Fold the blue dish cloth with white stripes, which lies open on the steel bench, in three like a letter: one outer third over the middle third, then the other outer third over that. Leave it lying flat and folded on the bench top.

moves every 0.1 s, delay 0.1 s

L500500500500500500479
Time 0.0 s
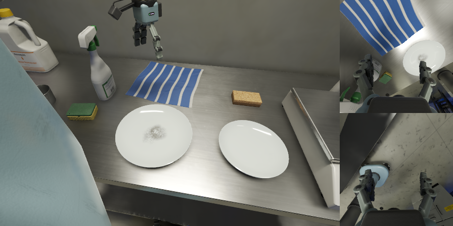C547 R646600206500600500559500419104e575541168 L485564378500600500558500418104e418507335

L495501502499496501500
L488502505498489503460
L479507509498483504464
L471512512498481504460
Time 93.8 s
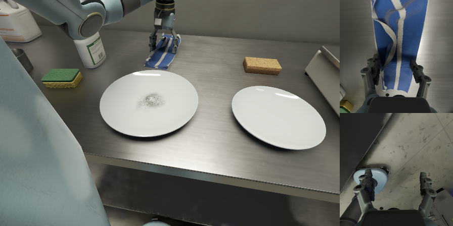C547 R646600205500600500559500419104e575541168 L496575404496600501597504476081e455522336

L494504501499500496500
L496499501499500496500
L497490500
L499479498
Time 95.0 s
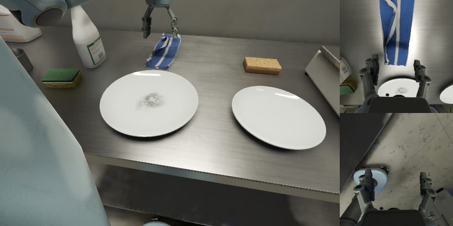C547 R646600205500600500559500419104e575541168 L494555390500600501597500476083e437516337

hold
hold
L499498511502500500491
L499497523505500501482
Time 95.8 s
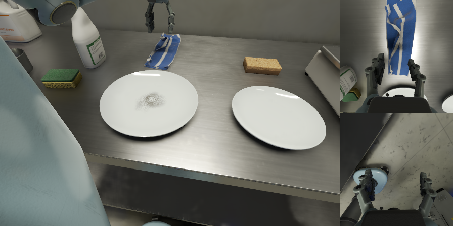C547 R646600205500600500559500419104e575541168 L494555405499599511597503476057e443516339

L498500549512500502500
L498500547512500502500
L499501539511500501500
L499501529508500501500
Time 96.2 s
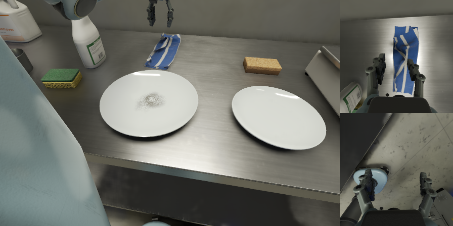C547 R646600205500600500559500419104e575541168 L493555424497597525597509477055e453514342

L499501516505500501500
hold
hold
hold
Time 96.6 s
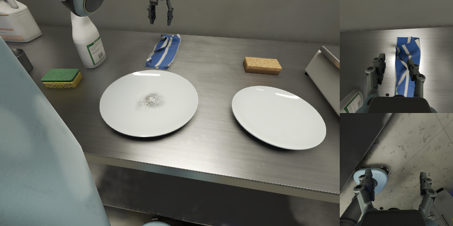C547 R646600205500600500559500419104e575541168 L493555429496595530597511478055e457512343

hold
L501513508503501493482
L502527514505502487476
L500533513505502489500
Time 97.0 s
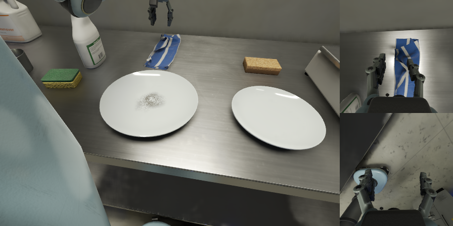C547 R646600205500600500559500419104e575541168 L493558431502594533597506477050e456513343

L501528509503501495485
L502522505
L502516503501500500486
L500509501
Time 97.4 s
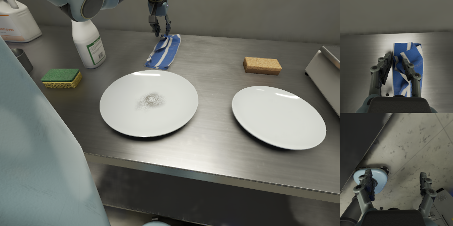C547 R646600205500600500559500419104e575541168 L494569435509593536597500476028e456515341

L498504501
hold
hold
hold
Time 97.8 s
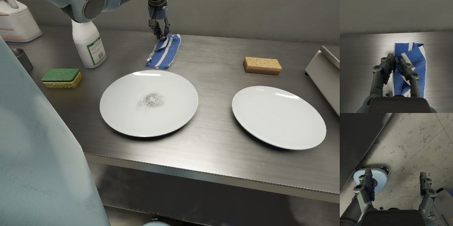C547 R646600205500600500559500419104e575541168 L494571435509593536597500476016e457515341

L500499500500500499484
hold
L499499500500500500500
hold
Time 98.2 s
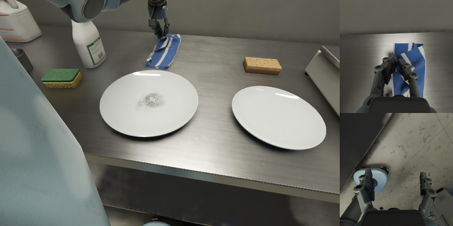C547 R646600205500600500559500419104e575541168 L494571435510593536597499476002e457515341

hold
hold
L500500500
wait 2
L500499501
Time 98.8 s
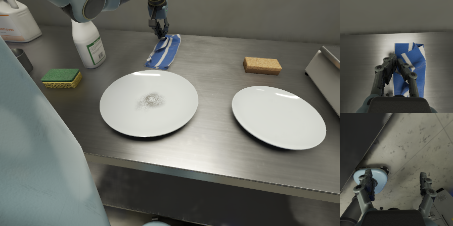C547 R646600205500600500559500419104e575541168 L494571435509593536597500476002e457515341

hold
hold
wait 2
L499499500
L499495503503500497500
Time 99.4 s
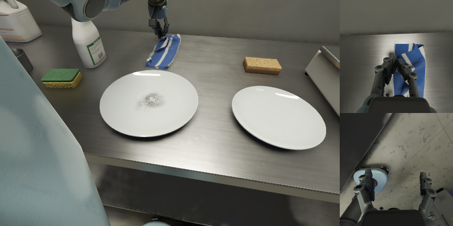C547 R646600205500600500559500419104e575541168 L494571436509593536597500476002e457515341

L500491507505500494500
L500491513505500491500
L500493518504500488500
L500498521505499487500
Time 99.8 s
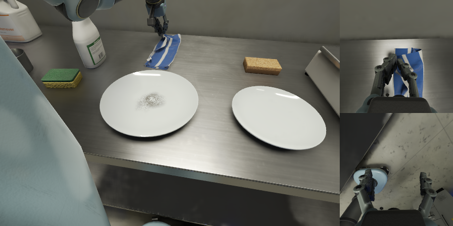C547 R646600205500600500559500419104e575541168 L494568439517589541597493476002e454514342

L499503520505498488500
L500507516504499489500
L500508511502499491500
hold
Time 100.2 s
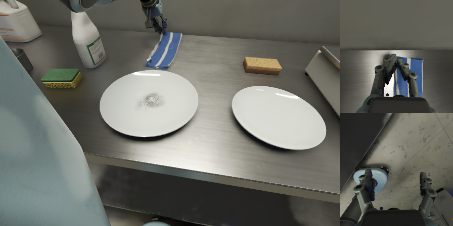C547 R646600205500600500559500419104e575541168 L494570447531583546595478476002e455511344

L500502502
hold
hold
hold
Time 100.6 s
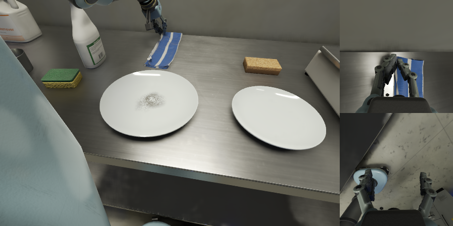C547 R646600205500600500559500419104e575541168 L494571448532582547594476477002e457509344

hold
L500499499501500503516
L499498499502500508520
L497498500504500513500
L494499502506500516513
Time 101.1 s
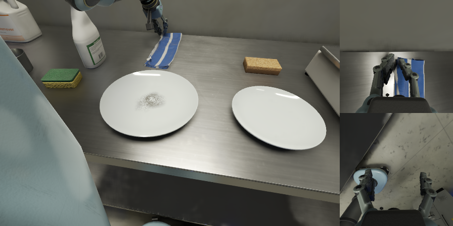C547 R646600205500600500559500419104e575541168 L494570447527584548596483476019e457510344

L493502502507500518500
L493504503508500519500
L494505503507500518500
L495506502506501515500
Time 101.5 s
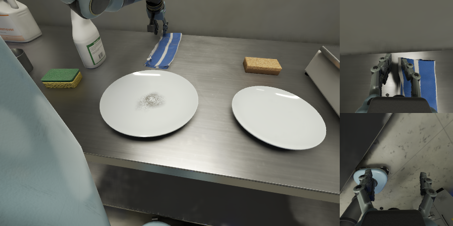C547 R646600205500600500559500419104e575541168 L491572449506583556597509476026e460513342

L497504502505501511500
L498503501503500507503
L499502500501499503503
L499502500
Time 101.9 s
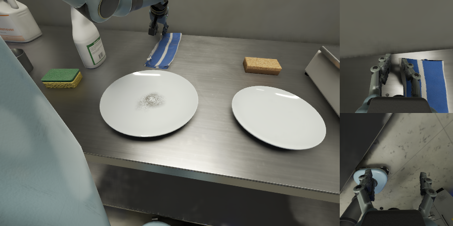C547 R646600205500600500559500419104e575541168 L490573450495579561594524476028e464515341

L499496500498500498500
L498489499496500496509
L499480494494499496500
L500476486492499497518
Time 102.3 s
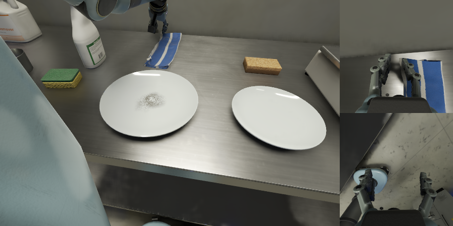C547 R646600205500600500559500419104e575541168 L489570449498581558595520476031e463514341

L502475472489499498500
L503477460486499499510
L503481451485499499500
L503485448485498499513
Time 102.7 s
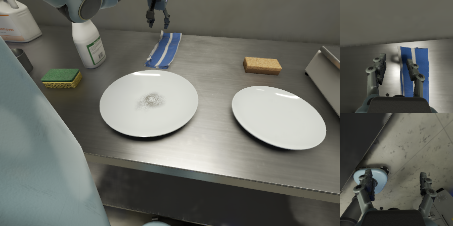C547 R646600205500600500559500419104e575541168 L490561437498589545596514475056e455515341

L504490447484498499500
L505492446484499499507
L504494446484499499500
L503495445484499499500
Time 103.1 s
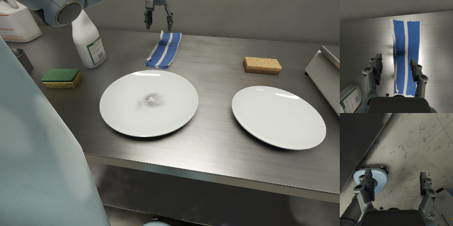C547 R646600205500600500559500419104e575541168 L492557416499596527596508475069e445516339

L503497445483498499500
L504499446484499499500
L504501456486499499500
L502502467490499499500
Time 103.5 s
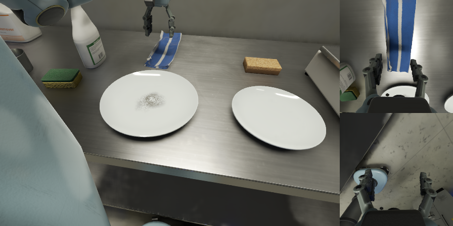C547 R646600205500600500559500419104e575541168 L494556395499600508597502475069e438516338

L501502482493499499500
L500501492
hold
hold
